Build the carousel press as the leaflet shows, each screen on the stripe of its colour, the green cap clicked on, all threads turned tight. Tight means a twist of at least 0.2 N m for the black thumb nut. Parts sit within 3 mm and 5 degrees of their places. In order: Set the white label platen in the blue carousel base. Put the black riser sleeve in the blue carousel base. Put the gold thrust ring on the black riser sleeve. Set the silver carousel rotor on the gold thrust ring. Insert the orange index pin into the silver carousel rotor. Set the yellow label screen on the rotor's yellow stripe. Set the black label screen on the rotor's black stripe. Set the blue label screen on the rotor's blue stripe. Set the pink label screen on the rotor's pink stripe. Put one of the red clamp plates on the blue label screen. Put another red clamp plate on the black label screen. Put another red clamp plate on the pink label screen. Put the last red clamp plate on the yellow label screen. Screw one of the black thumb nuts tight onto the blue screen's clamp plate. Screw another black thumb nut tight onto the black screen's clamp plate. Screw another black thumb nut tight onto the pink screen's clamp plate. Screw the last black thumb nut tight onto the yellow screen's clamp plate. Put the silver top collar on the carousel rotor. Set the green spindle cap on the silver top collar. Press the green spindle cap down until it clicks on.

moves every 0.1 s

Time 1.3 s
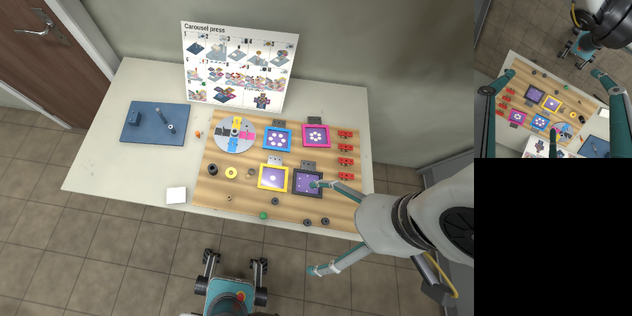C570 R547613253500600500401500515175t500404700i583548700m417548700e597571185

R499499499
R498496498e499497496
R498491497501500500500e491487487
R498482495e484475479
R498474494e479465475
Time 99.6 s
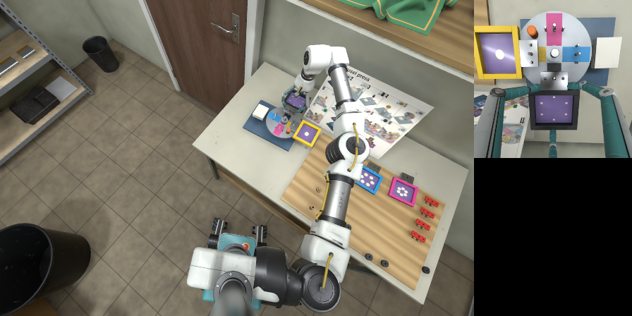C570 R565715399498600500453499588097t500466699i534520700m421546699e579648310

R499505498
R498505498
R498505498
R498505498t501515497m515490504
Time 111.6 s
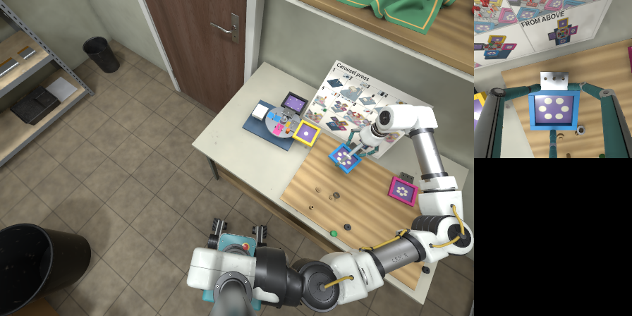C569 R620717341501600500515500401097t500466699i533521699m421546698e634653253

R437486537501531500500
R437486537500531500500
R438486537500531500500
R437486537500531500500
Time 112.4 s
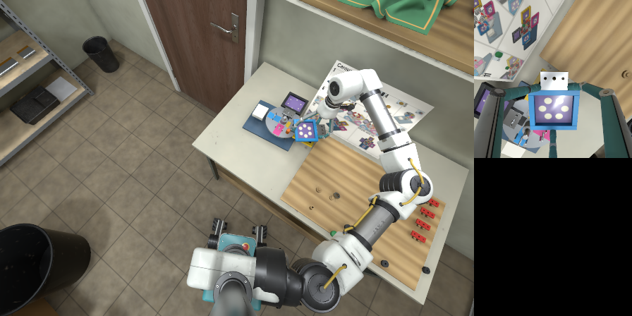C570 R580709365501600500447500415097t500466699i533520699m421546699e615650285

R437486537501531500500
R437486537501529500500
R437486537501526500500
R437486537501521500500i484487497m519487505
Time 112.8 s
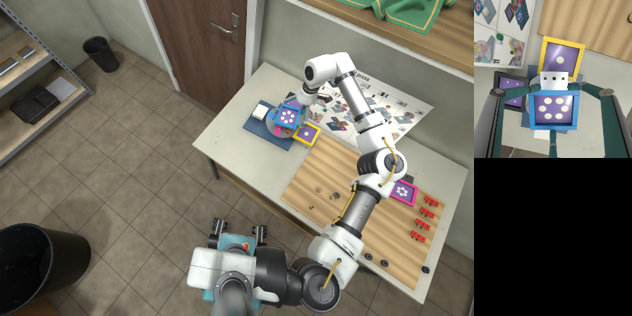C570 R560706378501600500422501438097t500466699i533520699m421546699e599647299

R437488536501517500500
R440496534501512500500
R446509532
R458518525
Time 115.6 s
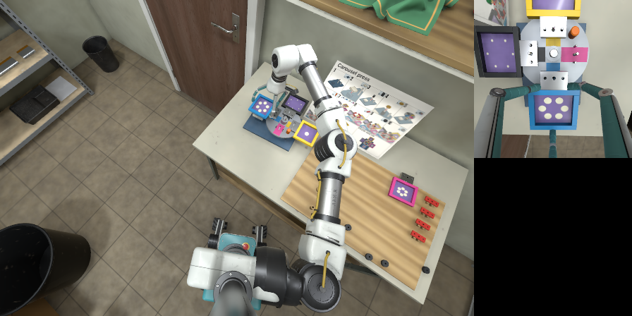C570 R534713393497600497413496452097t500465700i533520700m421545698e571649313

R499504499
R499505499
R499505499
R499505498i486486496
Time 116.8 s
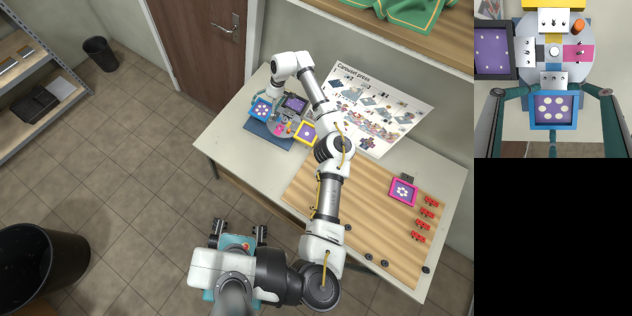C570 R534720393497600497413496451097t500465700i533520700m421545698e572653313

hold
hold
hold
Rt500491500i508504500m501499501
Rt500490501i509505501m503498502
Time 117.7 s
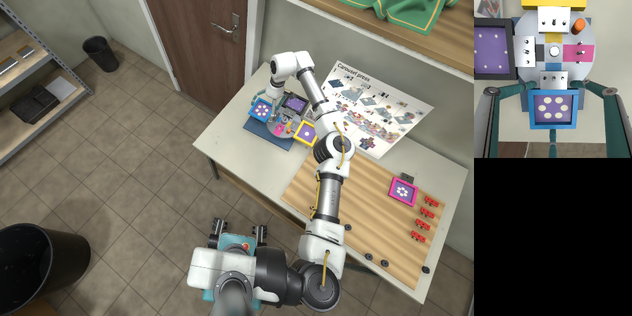C570 R534720393497600497413496452111t500454700i541524700m420546700e572653313

Rt500503500i498499500m499501501
Rm497501500
Rm496502498
Rm498501499
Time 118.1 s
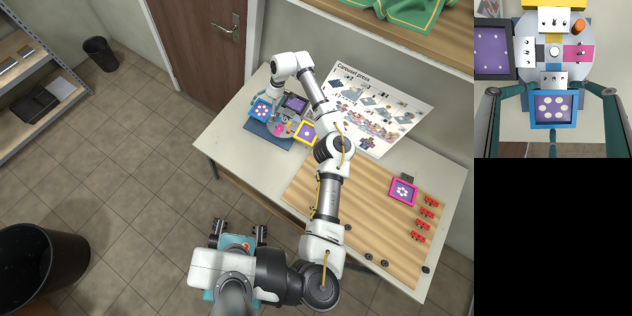C570 R534720393497600497413496452111t500456700i540523700m417548699e572653313

Rt500499500
Rt500498500i501500500
hold
Rt500498500
R499495499
R499488498
R503475496
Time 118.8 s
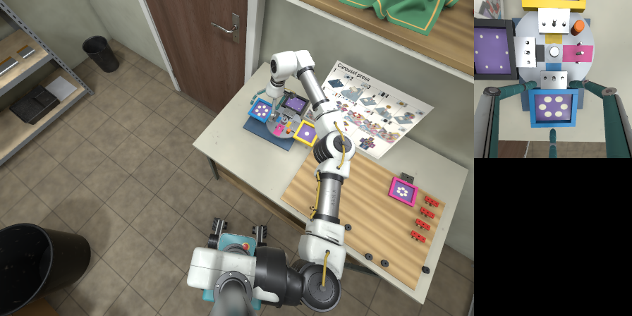C570 R534718393497600497413496451114t500453700i540523700m416548699e572653313

R509459492
R524453485
R542458475
R558474465500501500500
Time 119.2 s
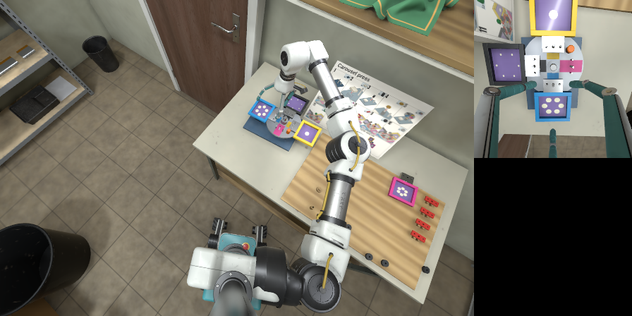C570 R541706389497600497413496451114t500453700i540523700m416548699e580647310

R567490460500503500500
R571501457499504500500
R571507457499505500500
R571508457499507499500
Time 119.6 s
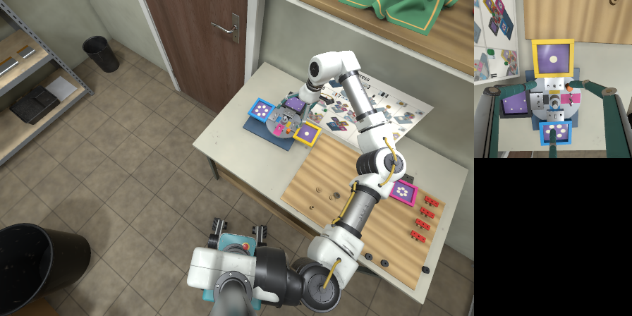C570 R567705375497600498410496456114t500453700i540523700m416548699e602648298

R571508457500508499500
R571508457500509499500
R571508457500509499500
R571508458499509499500
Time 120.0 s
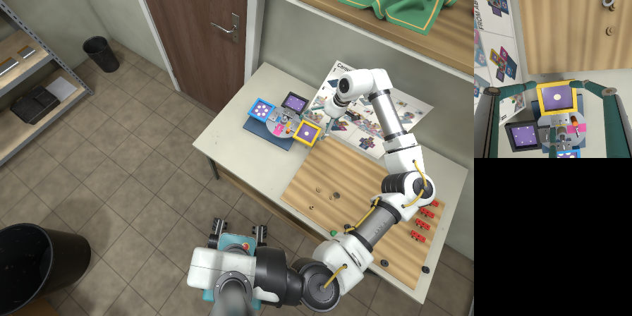C570 R590708362497600498406497465114t500453700i540523700m416548699e619651281

R571507458500509499500
R571508458500509499500
R571508457500509499500
R571508457500508499500
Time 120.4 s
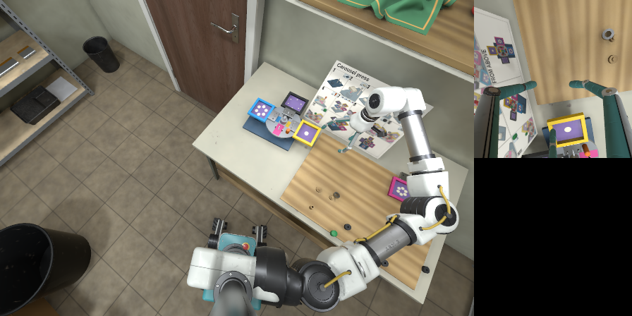C569 R614712348498600499403498475114t500453700i540523700m416548699e630653264

R571508457500508499500e520501452
R571508457500509498500
R571508457500509498500
R571507458500509499500
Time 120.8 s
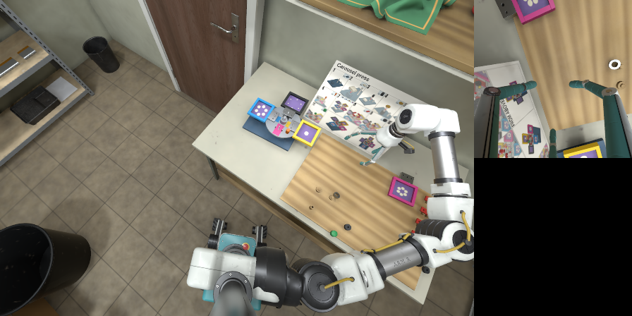C569 R638714335499600499401499484114t500453700i540523700m416548699e636653248

R571508457500509499500
R571508457500508499500
R571508457500507498500
R571509458501506498500
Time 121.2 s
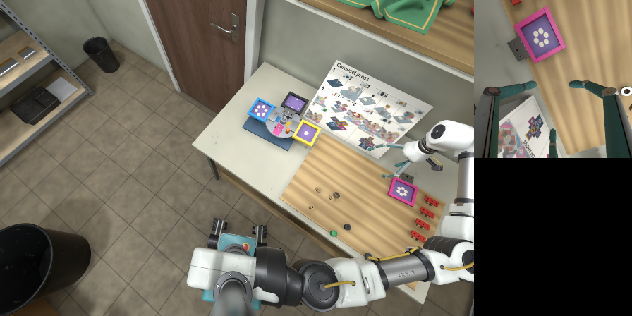C569 R659717323499600499400499492114t500453700i540523700m416548699e638654236

R571510458501505499500
R566516460
R557524465500502499500
R542529474
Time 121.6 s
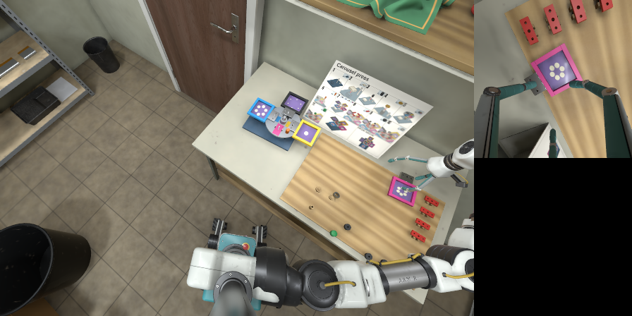C569 R682723311499600500400499497114t500453700i540523700m416548699e639655231

R525527484
R511520492
hold
R500503498
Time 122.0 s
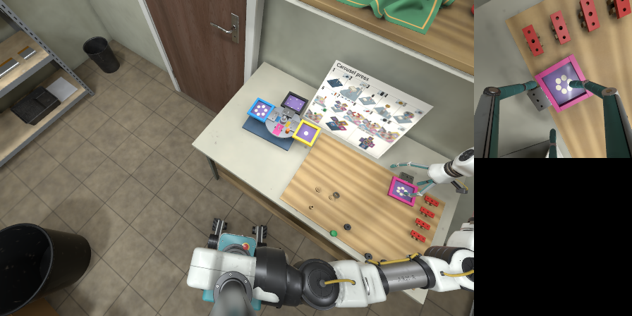C569 R689731307500600500400500497114t500453700i540523700m416548699e639656231

hold
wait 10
R498498500
hold
hold
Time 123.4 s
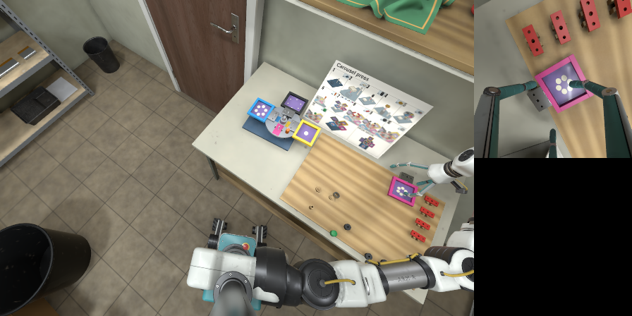C569 R689731307501600500400501497114t500453700i540523700m416548699e639656231

hold
R498498499i512507500m504498500
Ri517510500m510494503
Ri515509500m518490506
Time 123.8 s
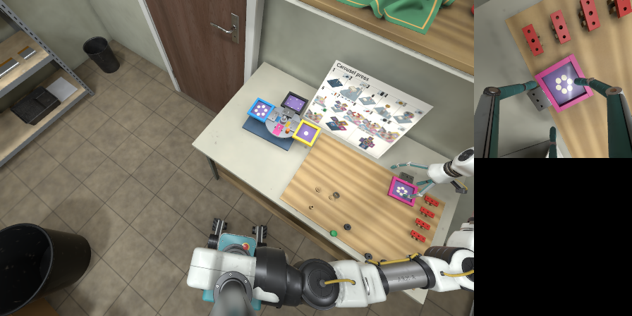C569 R688731307501600500400501497119t500453700i554531700m423544701e639656231

Ri510506500m517490505
Ri507504500m512493502
Ri507504501m507496500
Ri506503501m506497500
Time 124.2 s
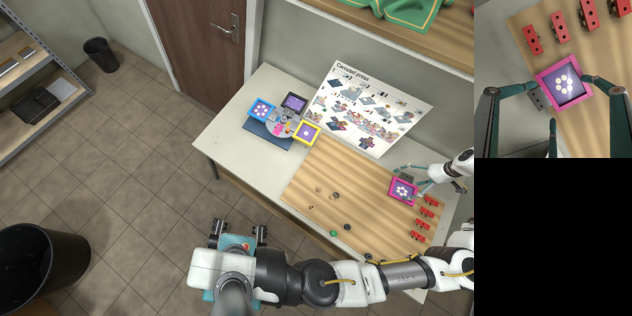C569 R688731307501600500400501497114t500453700i563536701m439535704e639656231

Ri506503500m506497499
Ri506504500m506497499
Ri506504500m505497499
Ri506503500m506497499
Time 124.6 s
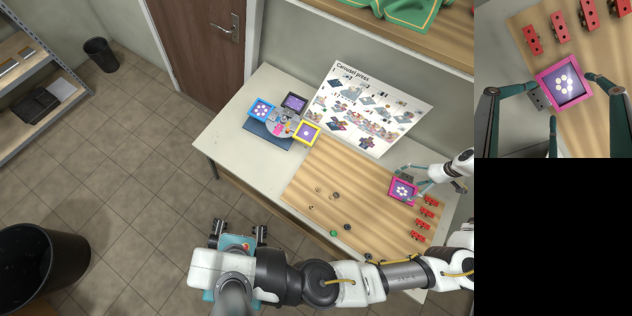C569 R688731307501600500400501497115t500453700i572542701m447530703e639656231

Ri506503500m506497499
Ri506503499m506497498
Ri506504499m505497498
Ri506504499m505497498
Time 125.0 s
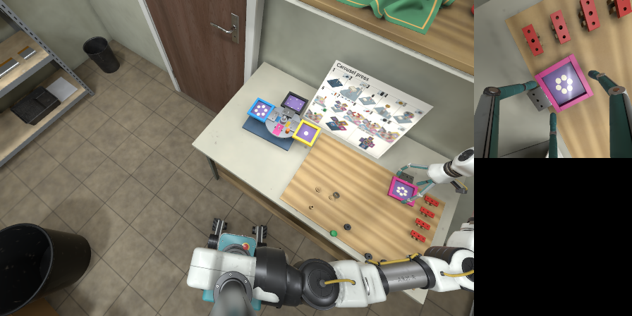C569 R688731307501600500400501497114t500453700i579546700m455527701e639656231

R499500500m505497498
R500501501
R500501502
R500502502
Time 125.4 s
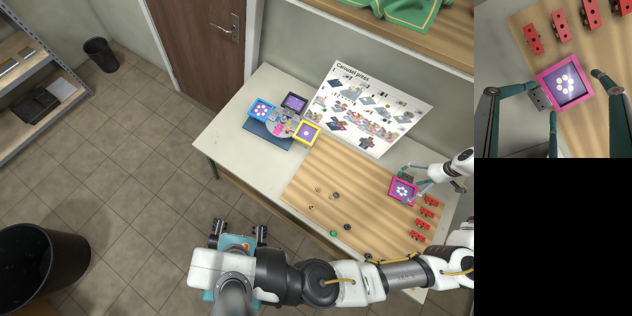C569 R689732307500600500400500497114t500453700i583548700m460524699e639656231

R499503501
R499504500
R499505499
R498505499
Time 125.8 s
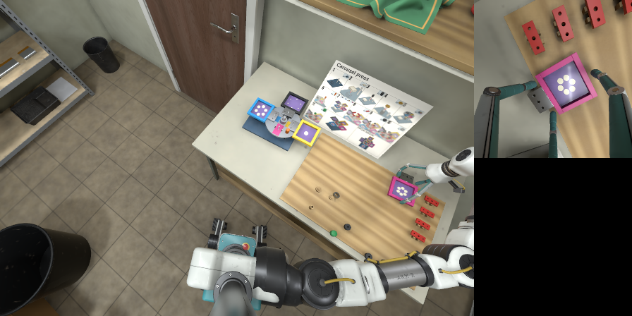C569 R689733308501600500400501497114t500453700i583548700m460524699e639657232

R498505499
R498505499
R498506499
R499506499
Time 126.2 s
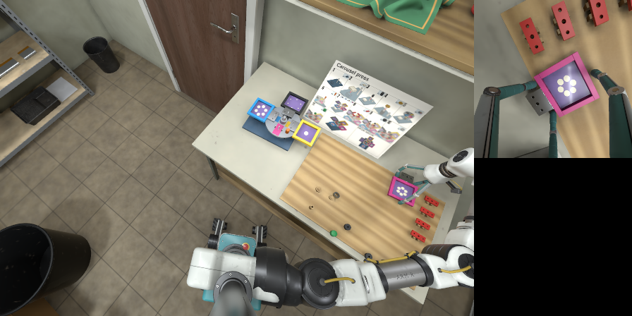C569 R689736308500600500400500497114t500453700i583548700m460524699e639657232

R499505499
R499498499m499500501
hold
Rm498500502
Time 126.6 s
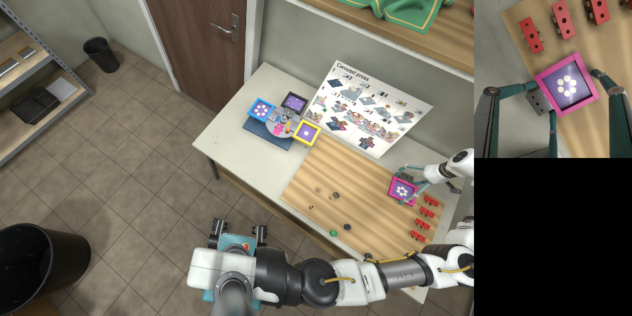C569 R689736308500600500400500497114t500453700i584548700m460524699e639658232

hold
Rm497499502
Rm496500501
Rt500513500i500499499m497500500
Ri499499499m511493499
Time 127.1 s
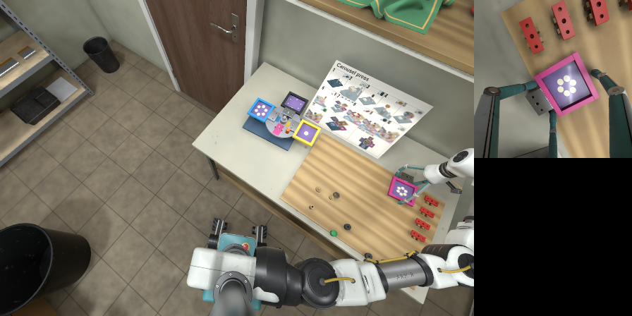C569 R689736308500600500400500497111t500457700i583548700m459523701e639658232

Ri498499500m517490498
Rt500508499i495498500
Rt500510498i495497500
R499499498t500512498i495497500
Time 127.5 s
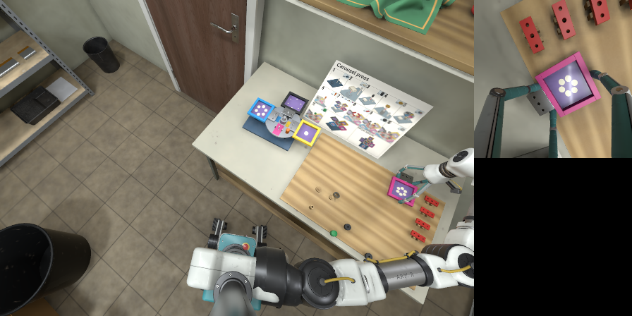C569 R689736308500600500400500497099t500464700i581547699m467520700e639658232

Rt500514497i492495501
Rt500514497i490494502
Rt500515497
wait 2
Rt500504499i489492504m506494498
Rt500510498i481488505m513490497
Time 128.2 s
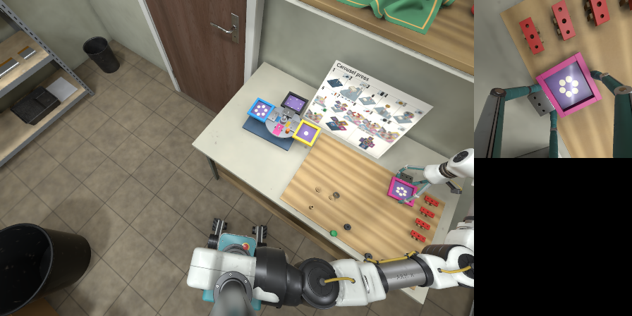C569 R689736308500600500400500497098t500466699i579547698m466521700e639658232

Rt500515497i475484506m519487495
Ri477485505
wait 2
R498495499
R497490500
R492481501
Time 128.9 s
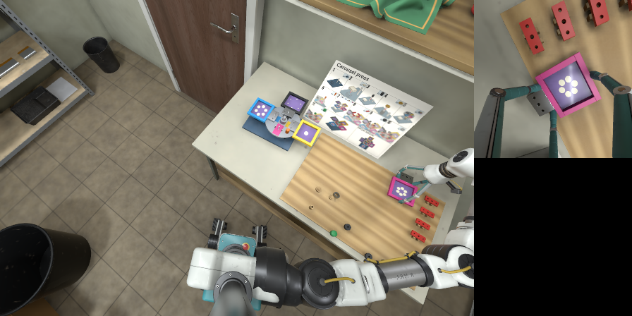C569 R689736307501600500400501497097t500466699i578546698m467520699e638657232

R485473504
R469469510
R454469516
R441474522
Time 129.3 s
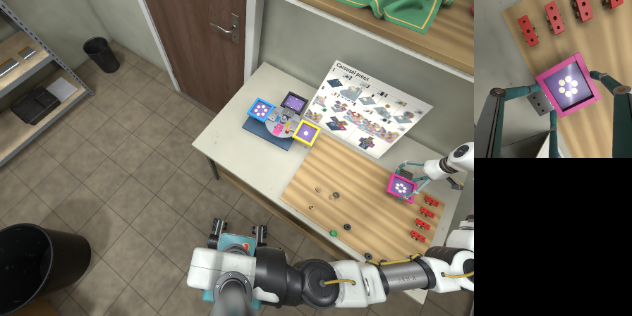C569 R681727310501600500400501497097t500466699i578546698m467520699e639656230

R434480524
R431485525
R430488525i479485505m518488496
R430488525500501501500
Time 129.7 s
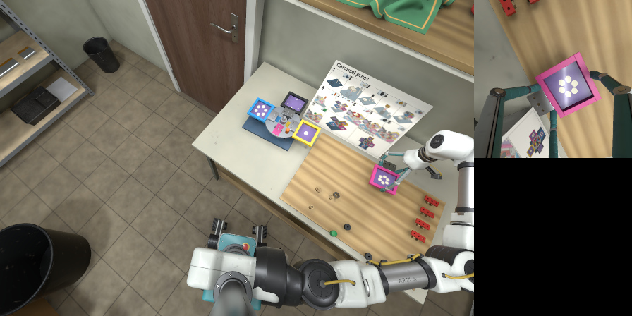C569 R659722319501600500400501497097t500466699i578546698m467520699e639655231

R430488525
R430489525e497498522
R430489525e496499526
R431489525500501501500i479486505m517487496e494499531
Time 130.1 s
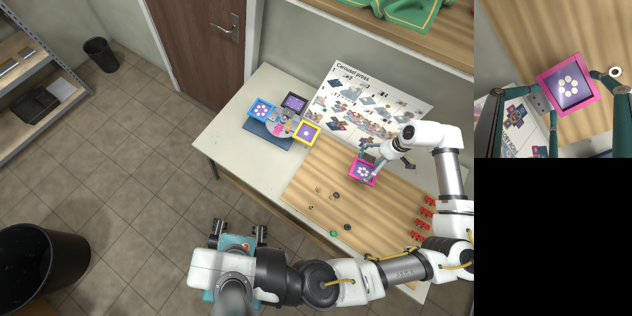C569 R637719327501600500400501498097t500466699i579546698m467520699e638655238

R431488525e493501532
R431488525500501500500
R430489525500501500500
R430489525
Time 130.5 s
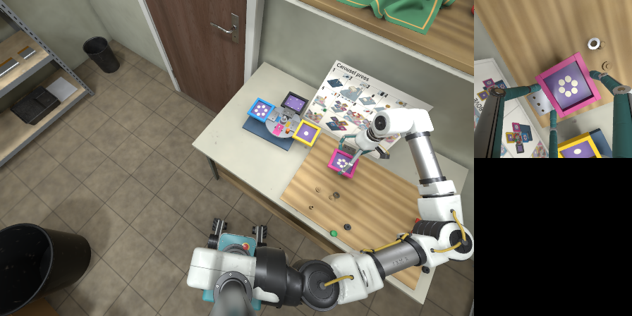C569 R615716335501600500400501500097t500466699i579546698m467520699e635655250

R430489525
R431489525501501501500
R431489525
R431488525e476496546
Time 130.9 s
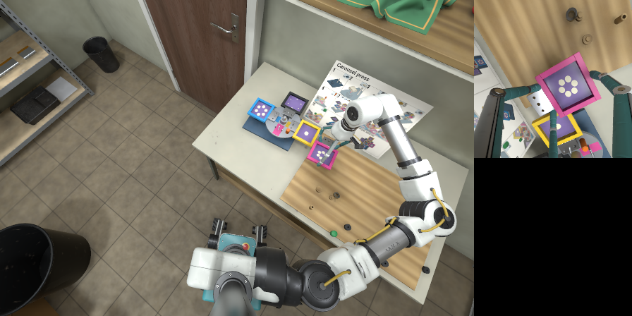C570 R592713344500600500400500501097t500466699i579546698m467520699e629655264

R431488524500501500500
R431488525500501500500
R430489525i480487505m516487497
R430490525
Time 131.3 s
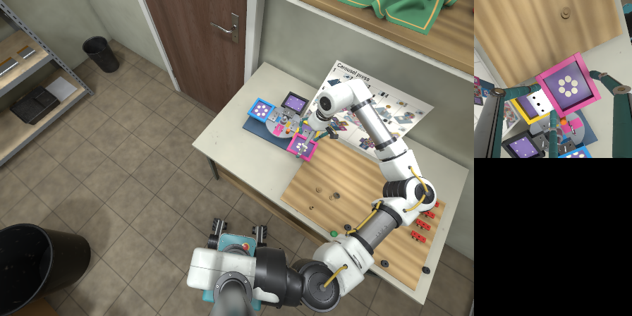C570 R570710352500600499400500502097t500466699i579546698m467520699e619653280

R431491524
R434495523501501500500
R439500521
R454507516
